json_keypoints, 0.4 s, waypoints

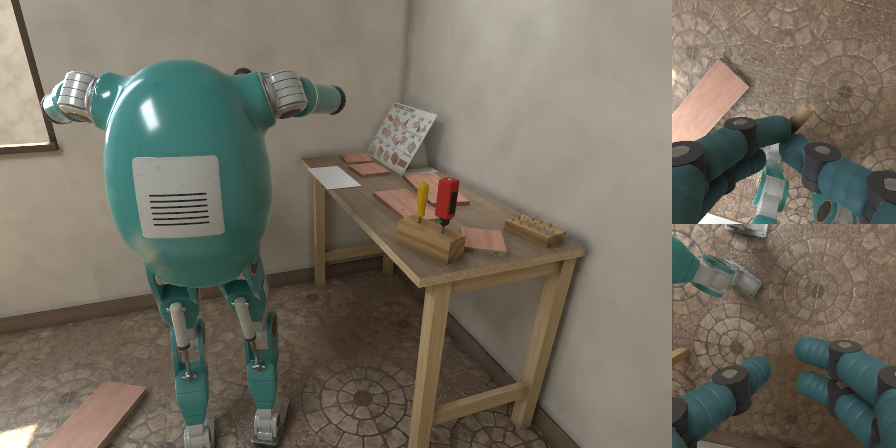R 343 -100 969, -13 7 -99, 92 39 -9, 14, tips 0 -16 145, 12 15 146, -12 15 147. L 469 215 896, 0 8 -100, 37 -93 -7, 0, tips 0 6 142, 12 -4 144, -12 -18 147. Base. Camera -1099 -219 1325, 90 -13 -41, -14 -99 1
{"right": {"points": [358.2, -108.4, 1088.1, 327.6, -106.9, 970.9, 358.8, -93.7, 967.8], "thumb": [0.0, -16.3, 145.2], "index": [11.5, 14.8, 146.5], "middle": [-11.5, 14.9, 146.8]}, "left": {"points": [468.6, 205.3, 1015.7, 472.4, 205.3, 895.3, 464.9, 223.8, 896.7], "thumb": [0.0, 5.9, 142.4], "index": [11.5, -4.3, 143.8], "middle": [-11.5, -18.0, 146.6]}, "base": [0.0, 0.0, 0.000]}

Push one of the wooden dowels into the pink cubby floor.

{"right": {"points": [358.6, -109.4, 1088.8, 327.7, -108.0, 971.5, 359.4, -94.6, 968.4], "thumb": [0.0, -16.4, 145.2], "index": [11.5, 15.4, 146.9], "middle": [-11.5, 15.4, 146.6]}, "left": {"points": [469.0, 204.5, 1016.5, 472.9, 204.6, 896.1, 465.5, 223.1, 897.6], "thumb": [0.0, 3.5, 141.2], "index": [11.5, -0.9, 142.2], "middle": [-11.5, -18.4, 146.7]}, "base": [47.9, -44.9, -0.209]}
